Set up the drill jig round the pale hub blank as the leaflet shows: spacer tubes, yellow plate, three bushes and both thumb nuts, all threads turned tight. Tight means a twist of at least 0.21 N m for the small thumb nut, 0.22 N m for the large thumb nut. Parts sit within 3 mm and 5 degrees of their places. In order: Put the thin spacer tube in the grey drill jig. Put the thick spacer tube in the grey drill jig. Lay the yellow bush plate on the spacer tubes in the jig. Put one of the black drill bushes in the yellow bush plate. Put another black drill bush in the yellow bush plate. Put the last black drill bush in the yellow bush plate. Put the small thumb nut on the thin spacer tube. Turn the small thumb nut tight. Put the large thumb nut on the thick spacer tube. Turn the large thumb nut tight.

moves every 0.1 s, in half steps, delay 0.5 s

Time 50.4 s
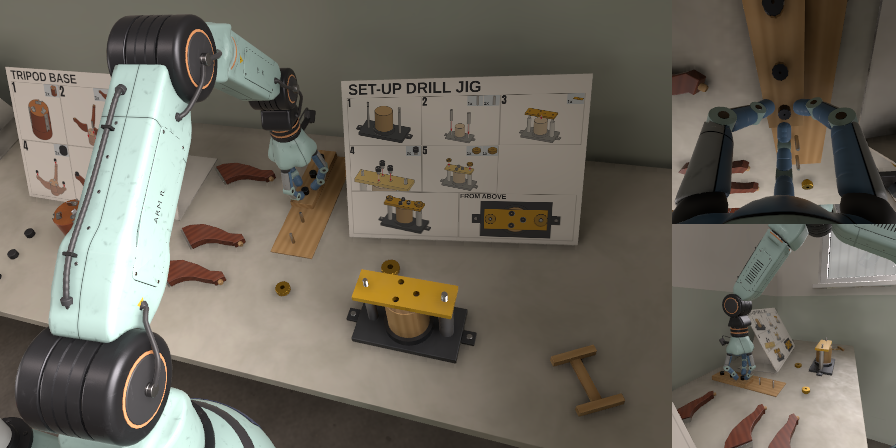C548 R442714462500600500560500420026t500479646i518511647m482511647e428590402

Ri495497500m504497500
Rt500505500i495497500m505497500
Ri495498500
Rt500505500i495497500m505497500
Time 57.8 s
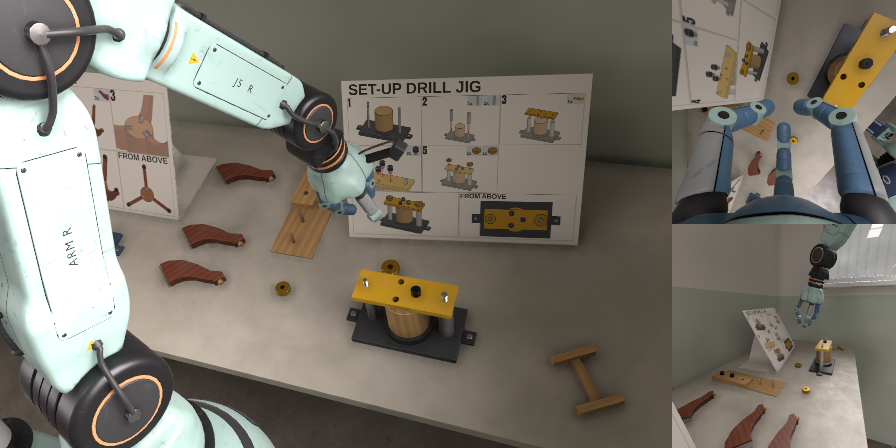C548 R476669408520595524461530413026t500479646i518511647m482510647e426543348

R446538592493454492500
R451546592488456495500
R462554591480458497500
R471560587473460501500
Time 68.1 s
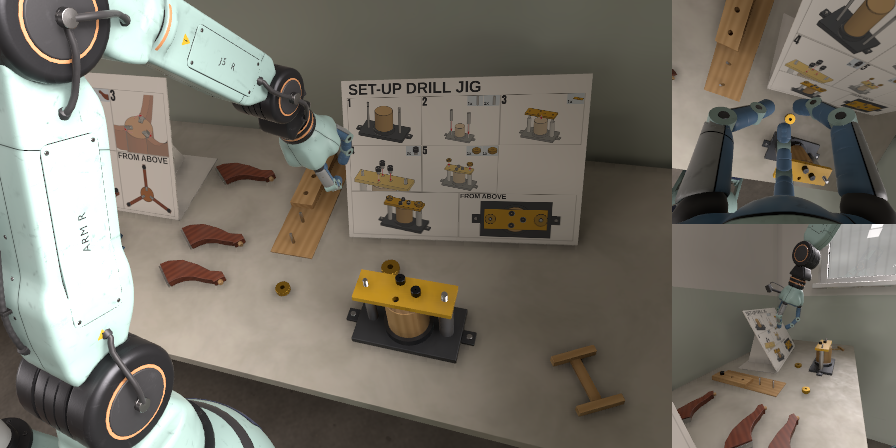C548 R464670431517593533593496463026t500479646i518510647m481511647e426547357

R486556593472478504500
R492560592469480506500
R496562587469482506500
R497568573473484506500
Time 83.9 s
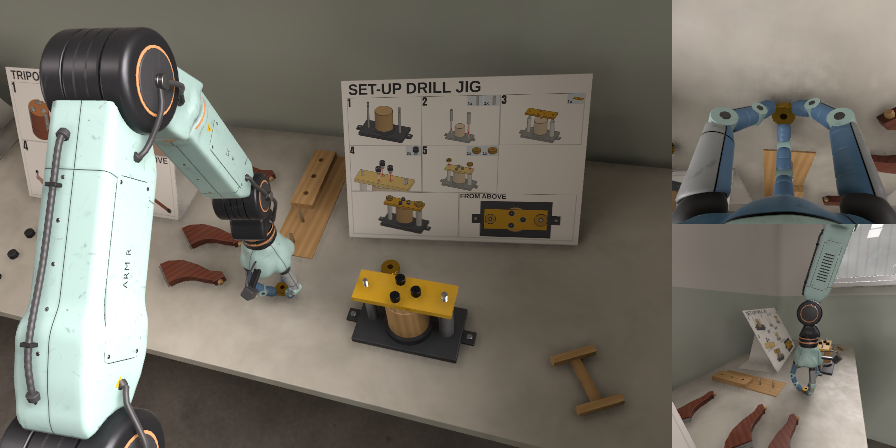C548 R432718404500600500427500568022t500480646i516509646m483509646e427574371

R505436484508476498500t500507497i491496496m509495496
R509422474513462495500m509495495
R516416463516450491500i491495496
R527418457512442489500t500508497m510494495
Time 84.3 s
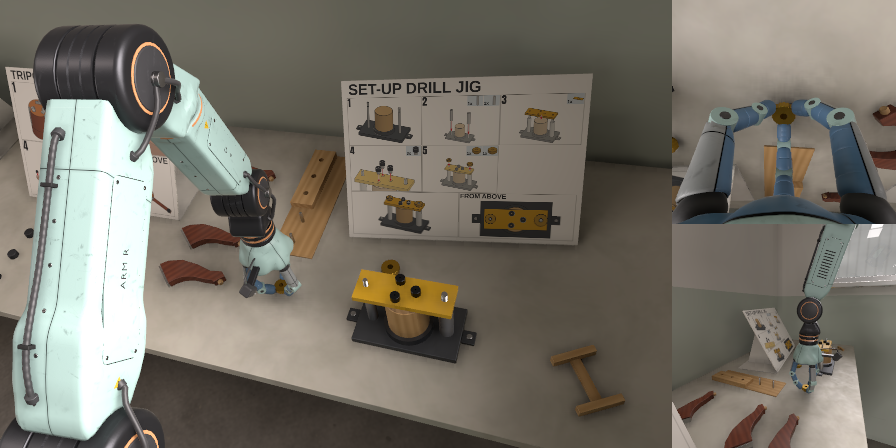C548 R432716404500600500427500568022t500480646i517509646m484510646e427572369

R543426458507436487500t500509496i489494495m511493494
R556436461501434486500
R572448469495434487500
R583458476488436491500
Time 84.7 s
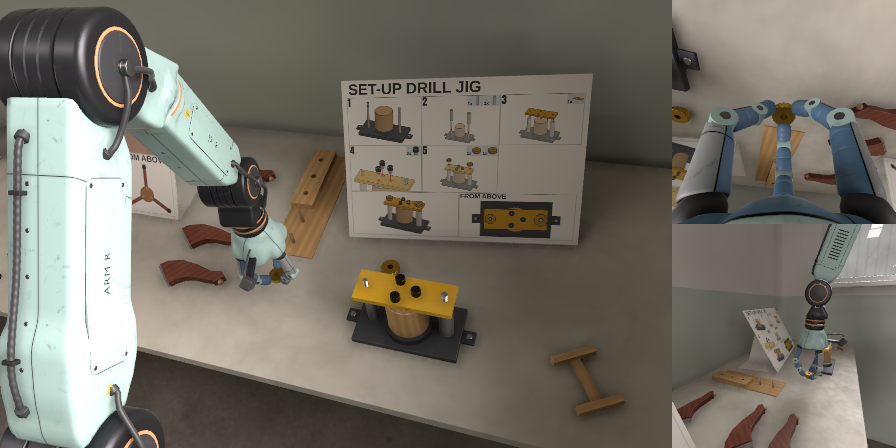C548 R434702401502600507416498554022t500481646i516509646m483509646e425561359

R590468481483438494500
R592480485480442497500
R587496488482450501500
R575510490486462503500
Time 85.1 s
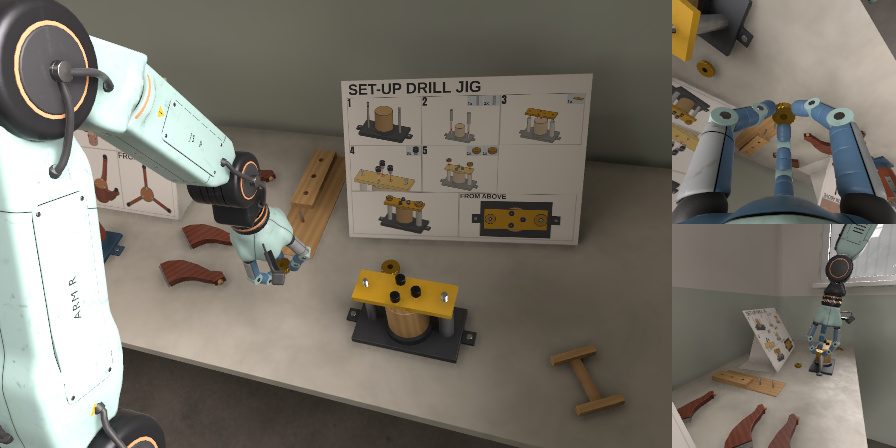C548 R442685393505599515400504509022t500481646i516509646m484509646e425548340

R550524495490476503500
R524532498496486500500
R506522499497494499500
hold
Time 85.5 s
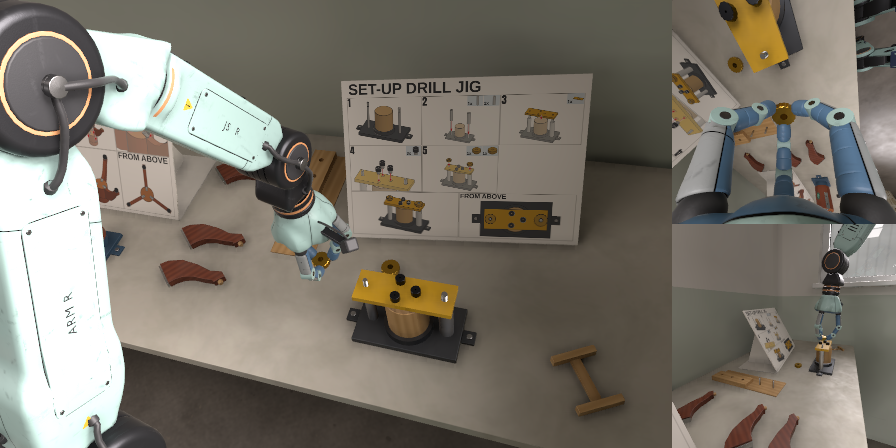C548 R461678388503600507407506463022t500481646i516509646m484509646e430547336

R500500500
hold
hold
R502502499
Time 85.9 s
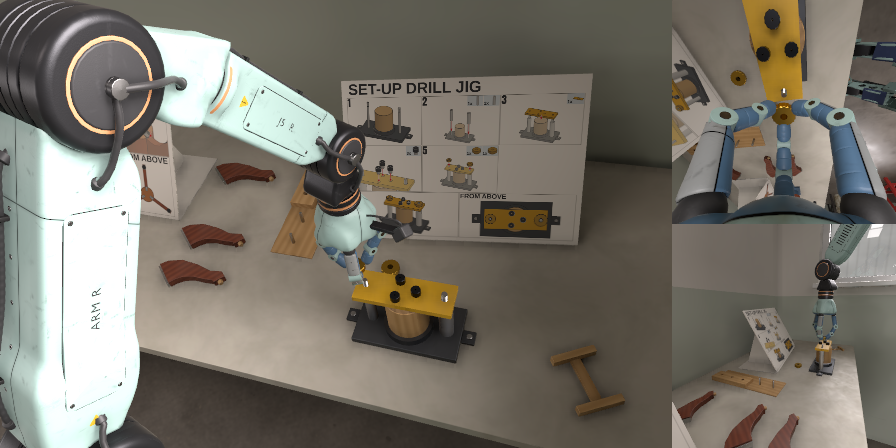C548 R472683386499600501417500444022t500481646i516509646m484509646e438552342

R505504497
R505506497
R506506499
R505506497
R505506497
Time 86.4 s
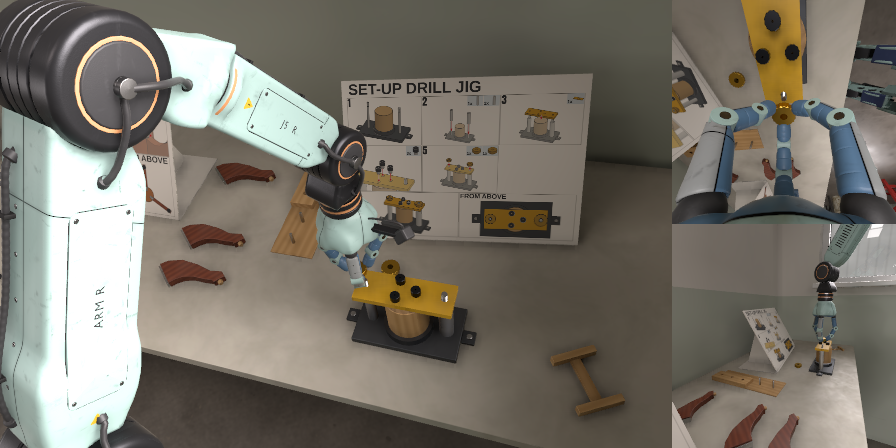C548 R472684386500600500417500444022t500481646i516509646m484509646e438553342

R503508498
R502508499
R500508500
R500508500
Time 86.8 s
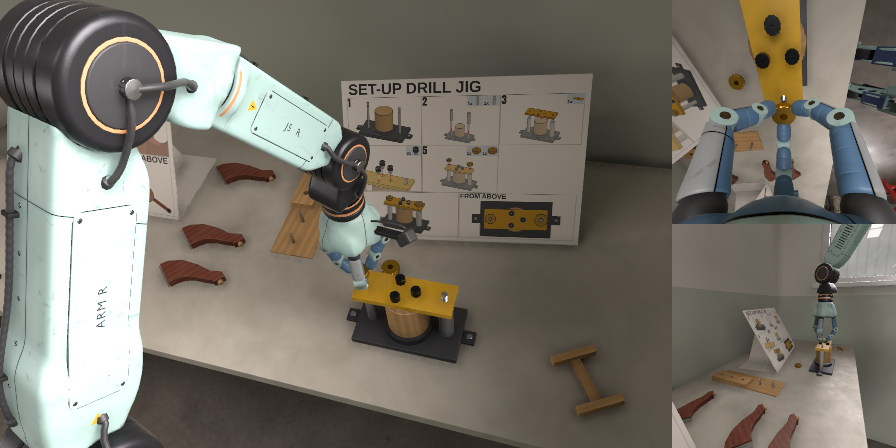C548 R473685385500600500417500444022t500481646i516509646m484509646e439554343

R500510500
R500510500
R500510500
R500508500
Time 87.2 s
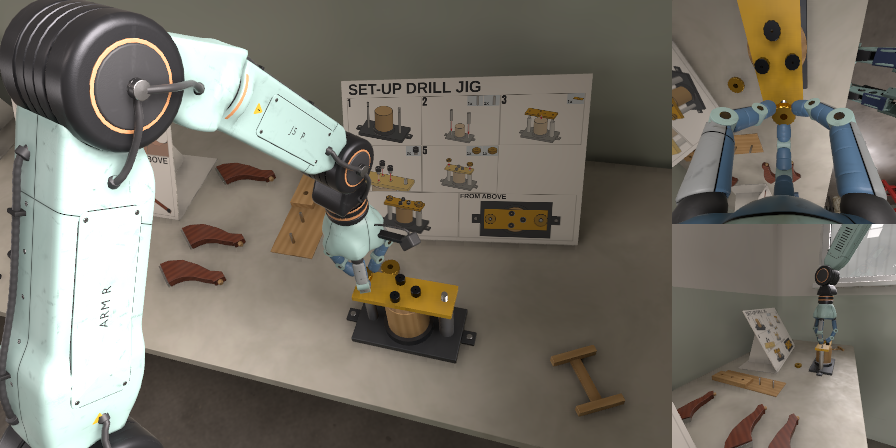C548 R474687385500600500417500444022t500481646i516509646m484509646e440554344

R500504500
hold
hold
R500500500500516500500t500510496i488494494m512493494
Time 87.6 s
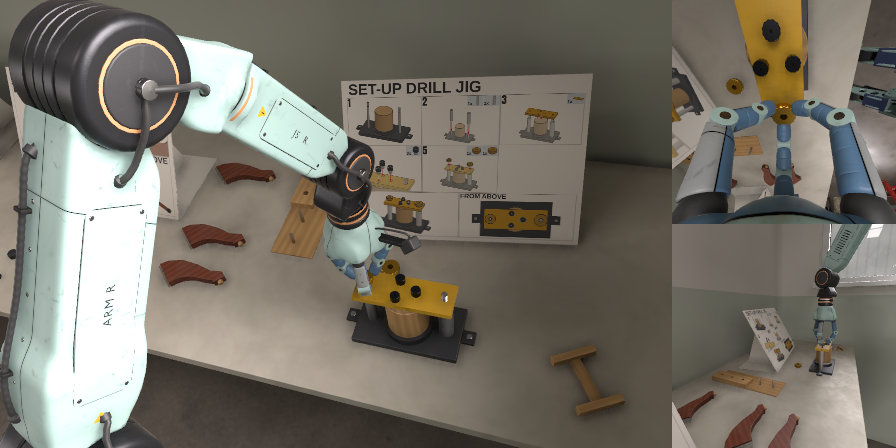C548 R474689385500600500417500444022t500481646i516509646m484509646e441555345

R500500500500536500500
R500500500502564499500i487494494
R500500500502590499500m512492494
R500500500500600500500
R500502500501600502500
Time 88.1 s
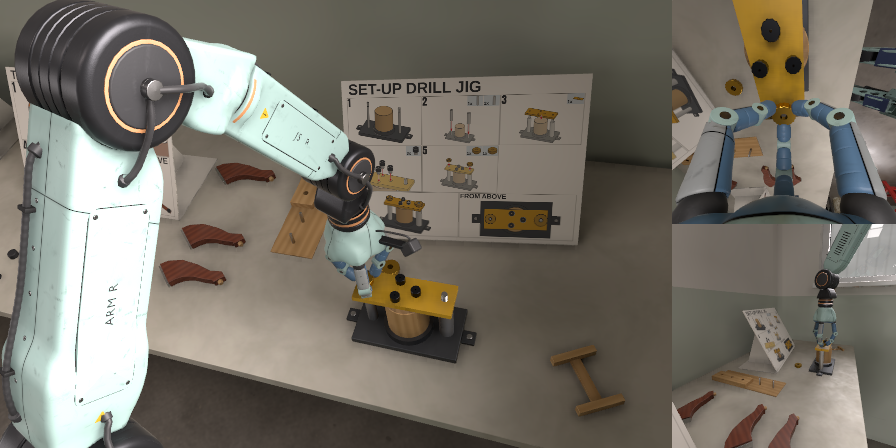C548 R474690385500600500417500444022t500481646i516509646m484509646e442556345

R500502500501600502500
R500500500500602500500
R500500500500602500500
R500500500501602502500
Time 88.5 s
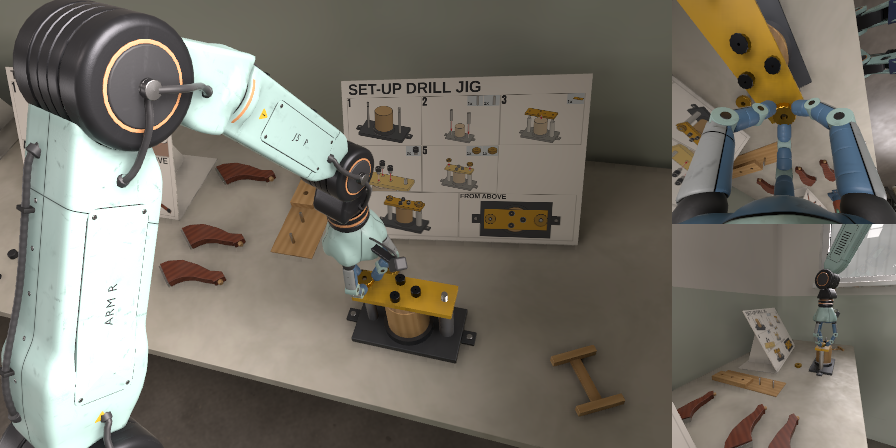C548 R474690385500600500401500487022t500481646i516509646m484510646e441556345

R501500502501602502500
R501502502500600500500
R500500500500602500500
R500500500502602499500
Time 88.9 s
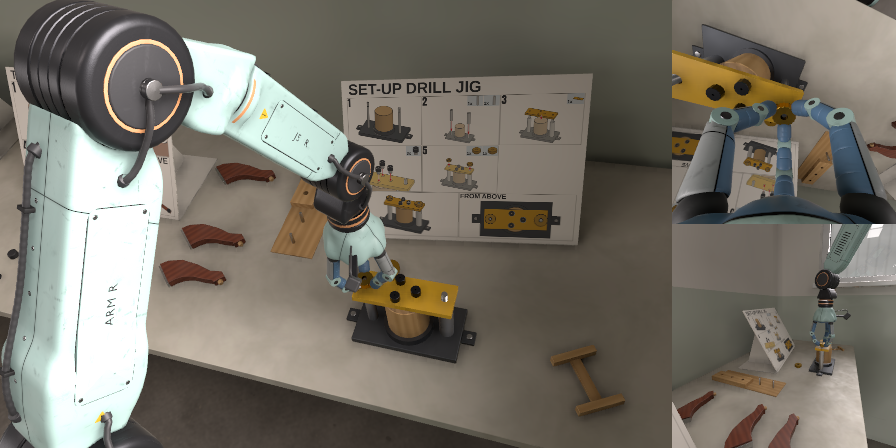C548 R474690385500600500420500559021t500482646i516509646m484510646e441556345

R502502499502602499500
R502500499501602502500i486495494
R502500499501602502500
R502502499500600500500
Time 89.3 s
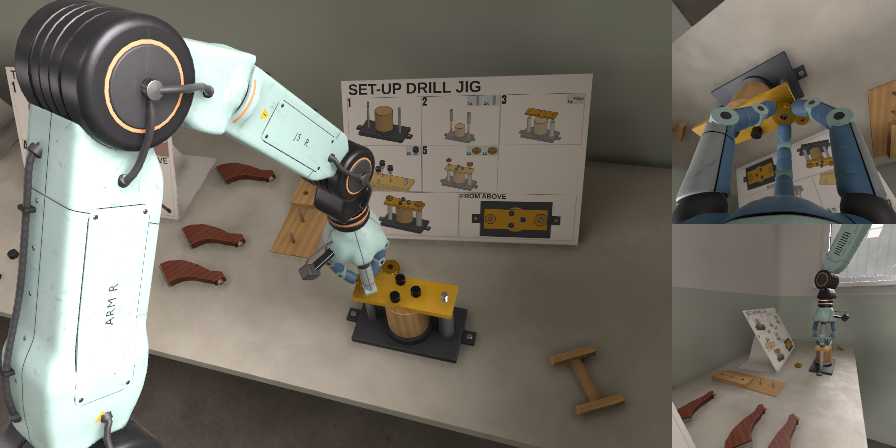C548 R474690385500600500483500599021t500481646i517509646m484510646e442556345

R500500500500600500500
R500500500500602500500
R502502499502602499500
R502502499502602499500
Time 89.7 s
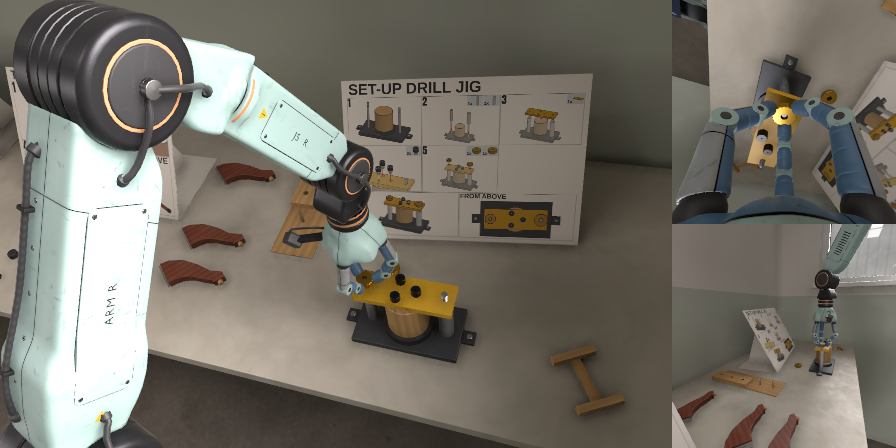C548 R474690385500600500557500582022t500482646i517509646m484510646e442556345

R502500499501602502500
R502500499501602502500
R502502499500602500500
R499502498500602500500
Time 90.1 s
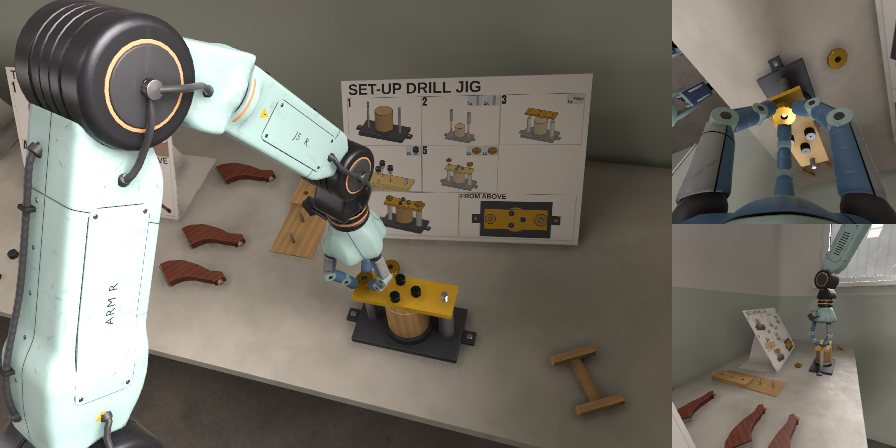C548 R474690385500600499598500519022t500481646i517509646m484510646e442556345

R499500498500602500500
R500500500500602500500
R500502500500602500500
R499502498502598499500
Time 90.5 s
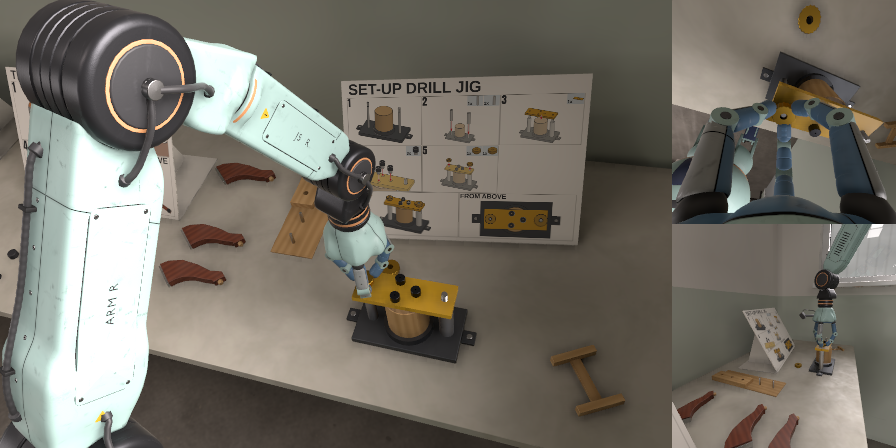C548 R474690385500600500584500445021t500481646i516509646m484509646e442556345

R499500498502586499500
R500500500500568500500
R500502500500538500500
R500502500500514500500
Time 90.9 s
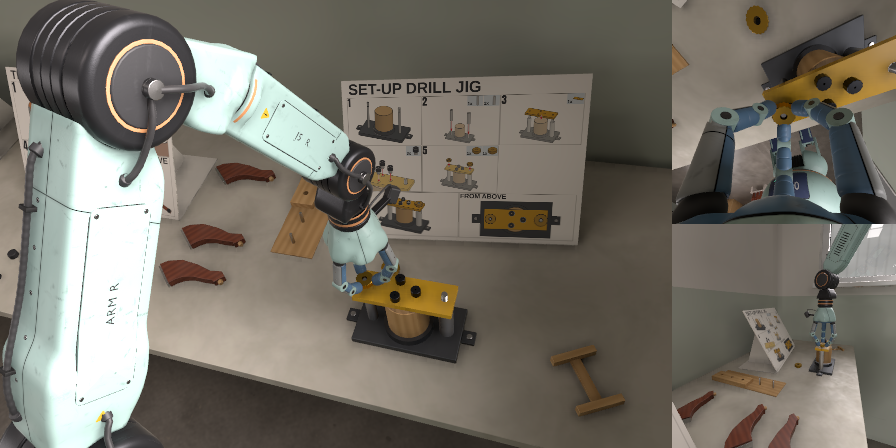C548 R474690385500600500522500402021t500481646i516509646m484509646e442556345

hold
hold
R500500500500496500500t500507496i490497495m509493495
R500500500500492500500t500503499i496499499m503498499
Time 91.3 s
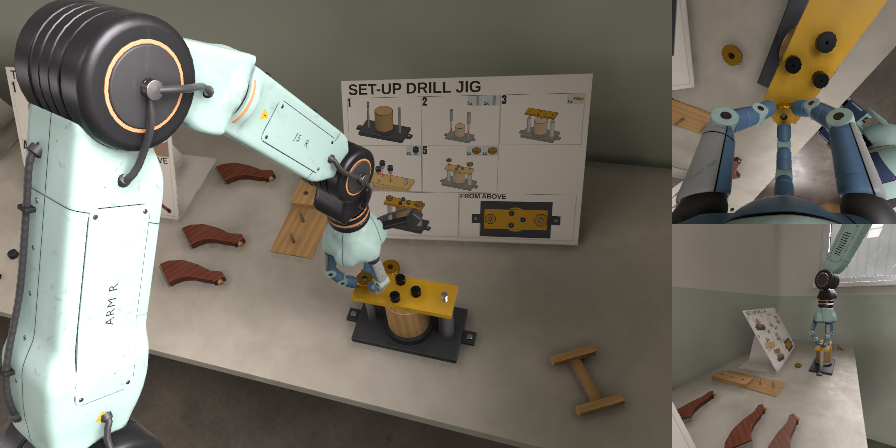C548 R474690385500600500459500409021t500481646i516509646m484509646e442556345

R500502500500480500500t500499500i501500500m499501500
R500502500500462500500t500497500i503501500m498502500
R500502500500432500500t500495500i505502500m496503500
R500502500500406500500t500494500i506503500m496503500
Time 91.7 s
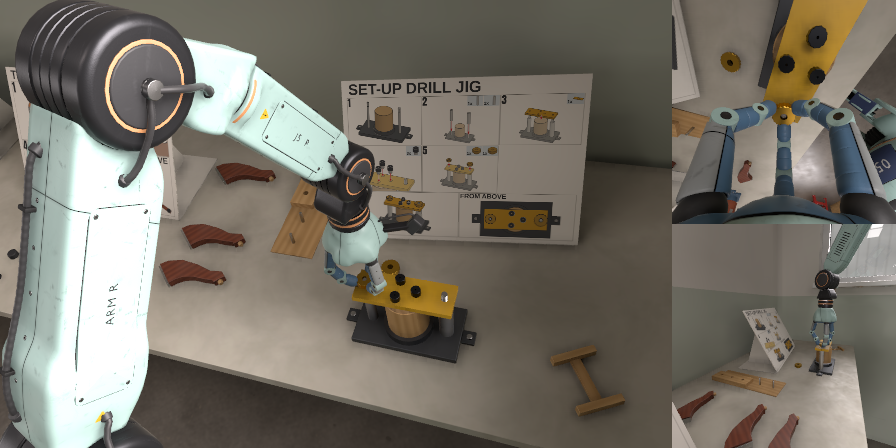C548 R474690385500600500453500412021t500481646i516509646m484509646e442556345

R500500500499392498500t500496500i504503500
R500500500499390498500
R500500500498390501500
R500500500498390501500
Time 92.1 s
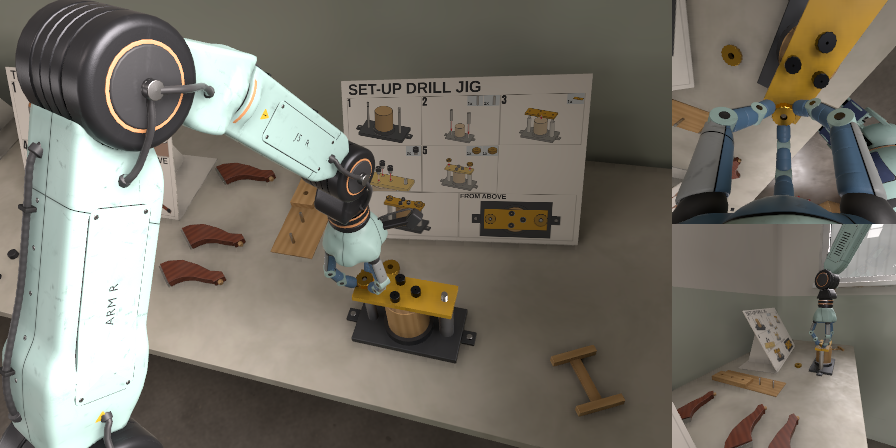C548 R474690385500600500468500405025t500479646i517510646m482510647e442556345

R500500500500390500500
R500500500500392500500
R500500500500392500500
R500500500500390500500
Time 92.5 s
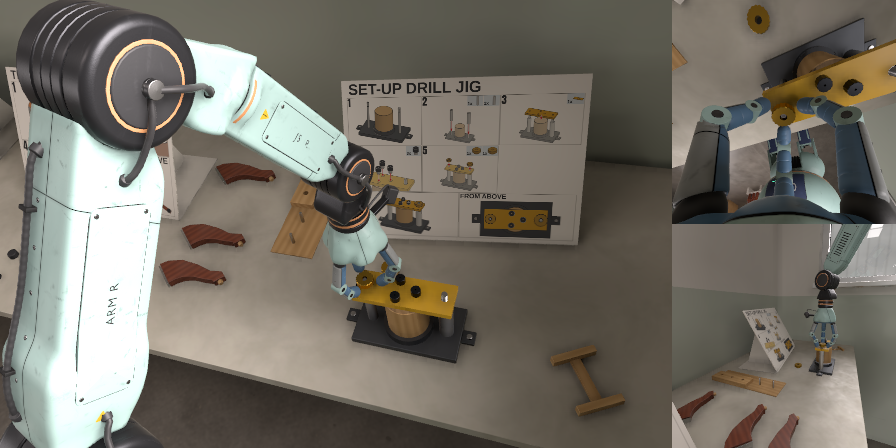C548 R474690385500600500543500410036t500474646i522513646m478513647e442556346

R500500500499388498500
R500500500499388498500
R500500500500390500500
R500500500498392501500
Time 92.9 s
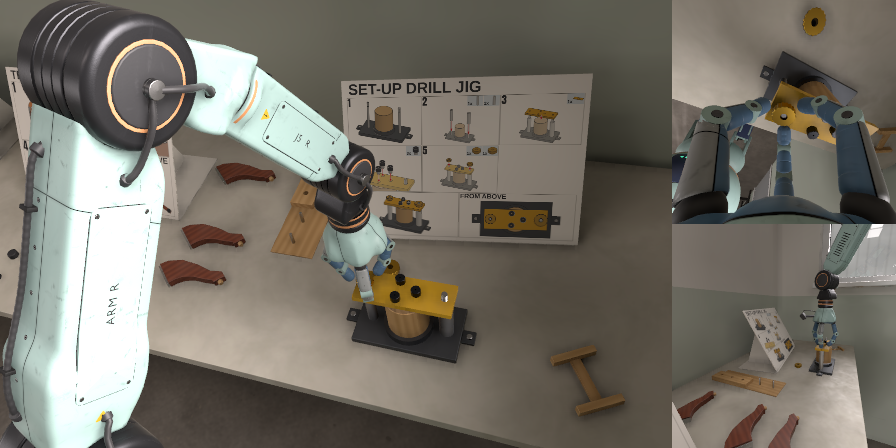C548 R474690385500600500596500471036t500474646i522513646m478513647e442556346

R500500500497392499500
R500500500499390498500
R500500500500390500500
R500500500500390500500
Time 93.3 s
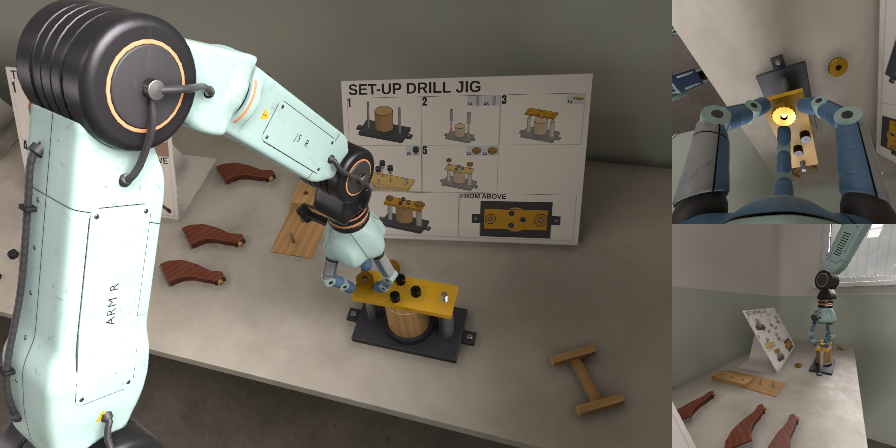C548 R474690385500600500585500552036t500474646i522513646m478513647e442556346

R500500500500390500500
R500500500499390498500
R500500500499390498500
R500500500497390499500
